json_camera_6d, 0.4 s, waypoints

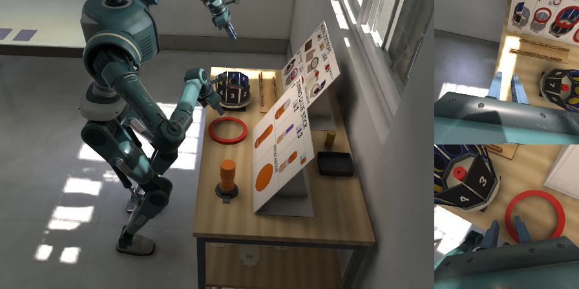R 4 -137 1674, 38 48 79, 58 55 -61, 34. L 71 -476 1875, 48 67 57, -8 68 -73, 20. Base. Camera 1087, 2 -74 -67
{"right": {"position": [0.004, -0.137, 1.674], "rotation": [0.723, -0.687, 0.067, 0.576, 0.547, -0.608], "gripper": 0.034}, "left": {"position": [0.071, -0.476, 1.875], "rotation": [0.874, -0.307, -0.376, -0.078, 0.676, -0.733], "gripper": 0.020}, "base": [0.000, 0.000, 0.000]}

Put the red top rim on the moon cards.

{"right": {"position": [0.004, -0.137, 1.674], "rotation": [0.723, -0.687, 0.067, 0.576, 0.546, -0.608], "gripper": 0.034}, "left": {"position": [0.069, -0.483, 1.881], "rotation": [0.876, -0.329, -0.353, -0.040, 0.680, -0.732], "gripper": 0.021}, "base": [0.000, 0.000, 0.000]}
